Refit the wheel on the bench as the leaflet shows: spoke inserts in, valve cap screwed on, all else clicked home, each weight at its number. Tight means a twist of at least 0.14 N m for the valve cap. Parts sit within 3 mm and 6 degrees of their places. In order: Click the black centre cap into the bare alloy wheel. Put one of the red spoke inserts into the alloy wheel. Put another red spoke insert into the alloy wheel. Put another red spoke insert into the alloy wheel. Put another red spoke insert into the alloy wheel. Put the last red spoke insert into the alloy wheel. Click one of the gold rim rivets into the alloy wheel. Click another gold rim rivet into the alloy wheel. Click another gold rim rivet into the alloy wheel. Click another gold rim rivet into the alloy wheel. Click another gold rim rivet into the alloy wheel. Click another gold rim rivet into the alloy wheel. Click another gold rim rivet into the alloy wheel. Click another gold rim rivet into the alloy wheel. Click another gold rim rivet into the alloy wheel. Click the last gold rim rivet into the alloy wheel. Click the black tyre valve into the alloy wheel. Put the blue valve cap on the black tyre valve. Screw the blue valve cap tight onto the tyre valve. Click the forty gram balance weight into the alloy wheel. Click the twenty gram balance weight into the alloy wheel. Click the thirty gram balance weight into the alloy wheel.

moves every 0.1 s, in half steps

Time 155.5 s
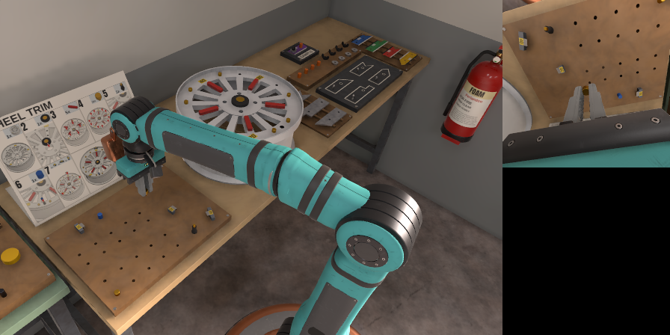C544 R445699427499600499435499424011

R560446641
R560448641
R561450642
R561452642
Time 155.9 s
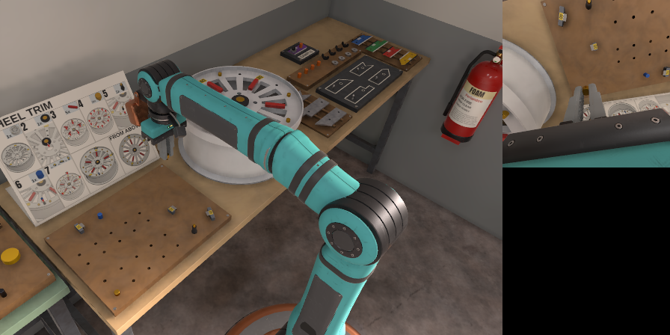C544 R455690452499600499435499424011

R561454642
R561458642
R561460642
R560460644
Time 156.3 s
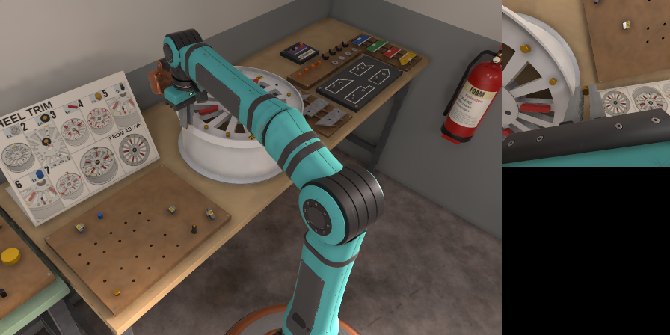C544 R466682478499600500435499424011

R561462645
R561466645
R561470645
R561472645
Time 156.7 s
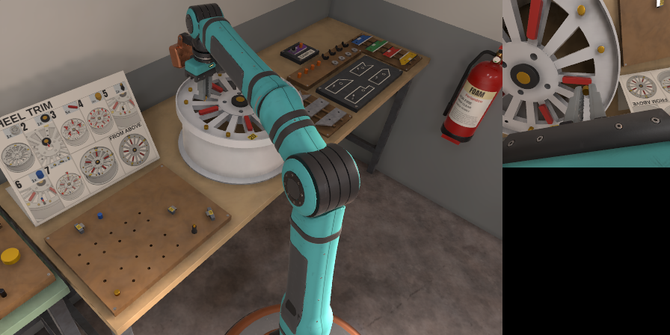C544 R477676504499600500435499424011

R563476647
R563480647
R562486647
R560492646
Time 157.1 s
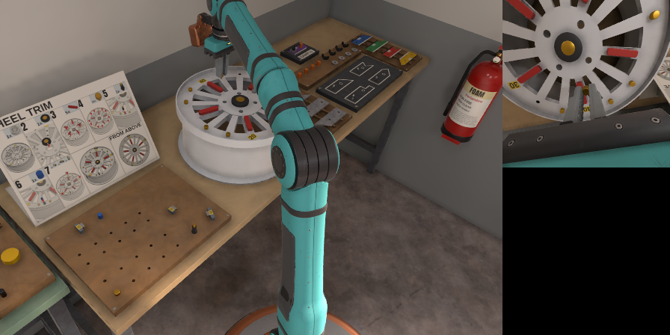C544 R488673530499600500435499424011

R560502646
R559516642
R555532632
R546550608
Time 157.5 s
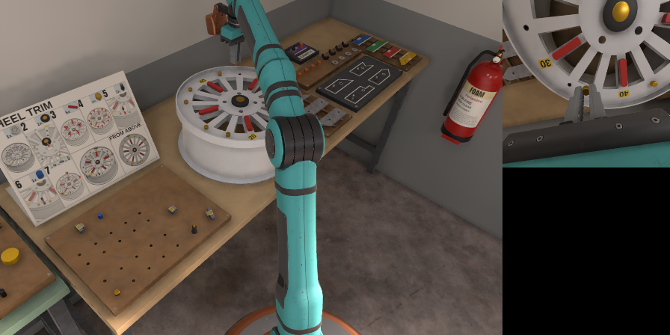C544 R498676555499600500435499424011

R534560579
R519560547
R510550521502500499500
R504530507
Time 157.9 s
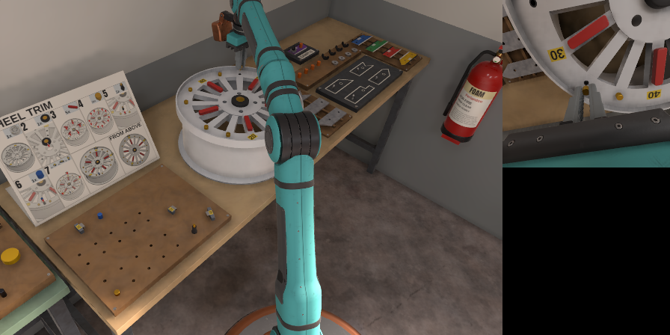C544 R502687564500600500435500424011

hold
R502502499
hold
hold
hold
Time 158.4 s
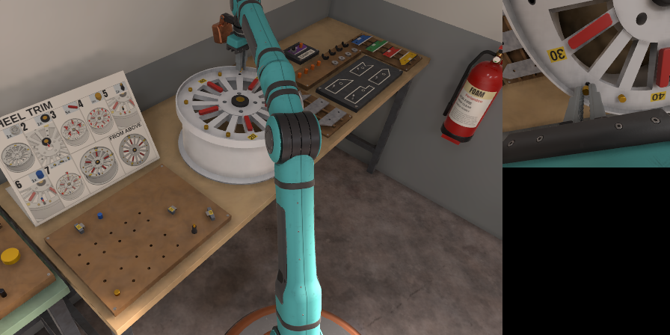C544 R502688564500600500435500424011

hold
R496496495
hold
R498496494
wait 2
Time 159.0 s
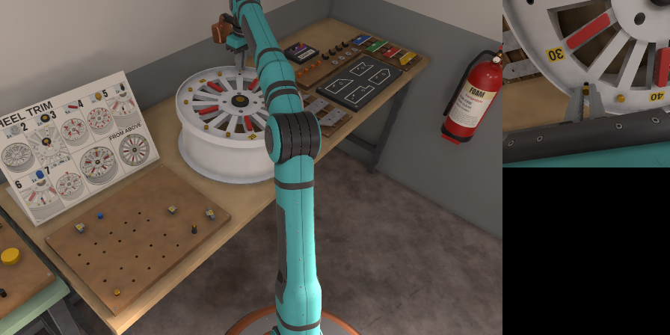C544 R501688564500600500435500424011

hold
R500504497
R500512497
R500520497
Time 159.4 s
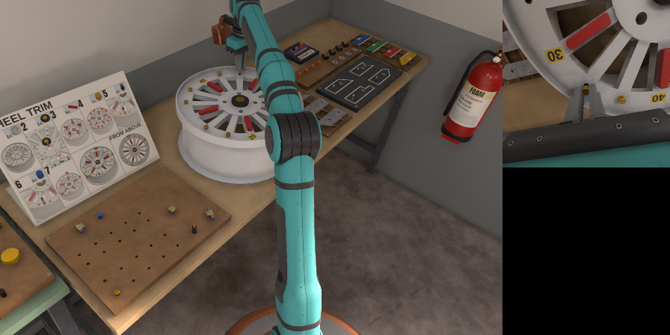C544 R501690564500600500435500424011

R499524496
R499526496
R500522497
R500516497
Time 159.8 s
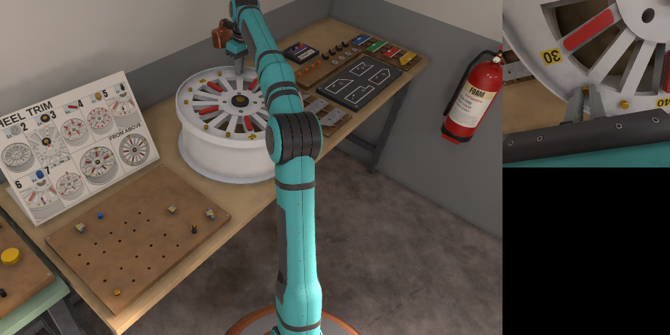C544 R501693564500600501435501424011

hold
R500510497
R500502497
R500496497
R500490497
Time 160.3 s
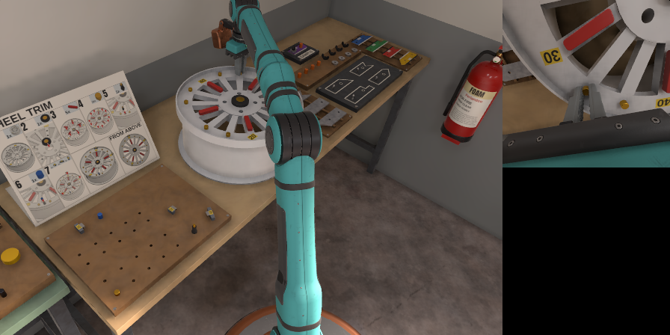C544 R501693564500600500435500424011

R500488497
hold
hold
R500492497503500500517
R500494497
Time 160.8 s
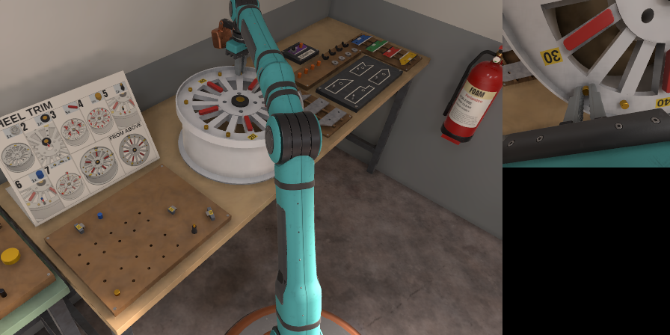C544 R501693564500600500435500424012

R500492497500500500500
R499494498
R499484498
R499472493
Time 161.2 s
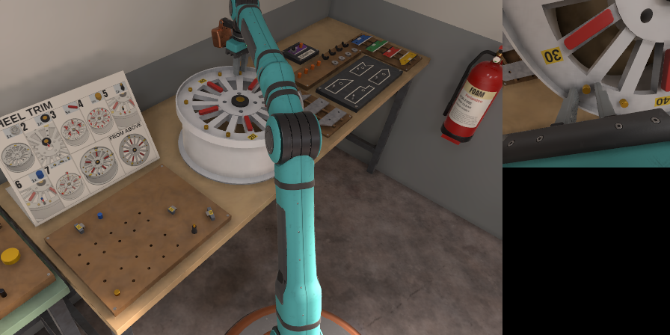C544 R501692564500600500435500424028

R493454477
R485444452
R471444414
R460454379
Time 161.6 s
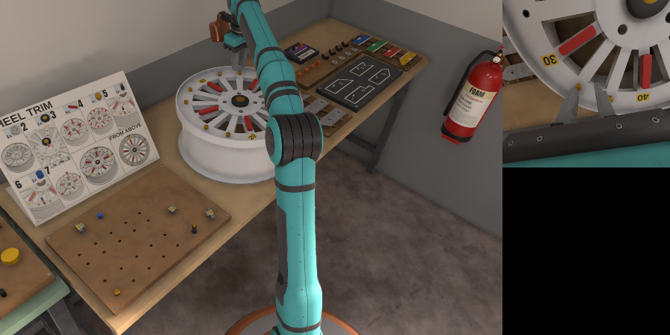C544 R499683557500600500435500424028

R450468359
R448478350
R448488347
R448496347
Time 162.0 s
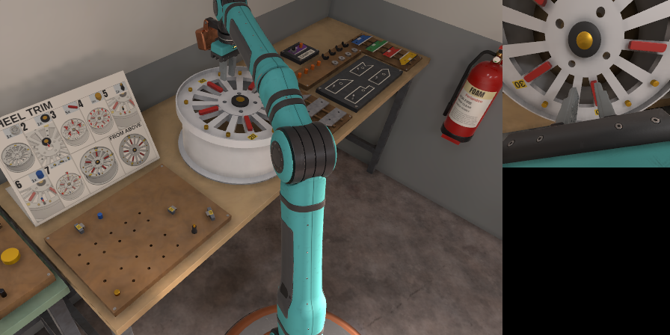C544 R490679531500600500435501424028

R449500346
R448502347
R447506346
R447508346
